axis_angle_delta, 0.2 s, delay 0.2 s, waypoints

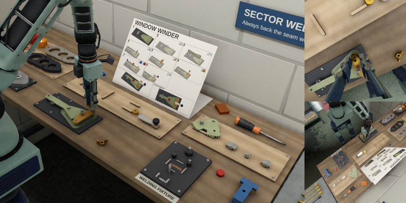R 439 86 77, 0 0 -100, -22 -97 0, 24. Base. Camera -213 -705 798, 65 50 -58, 63 -77 4

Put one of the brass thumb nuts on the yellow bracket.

position: 0.1 0.1 -0.4; rotation: -0.21 0.17 -0.96 1.0; gripper: 1.6
base: 0.0 0.0 0.0
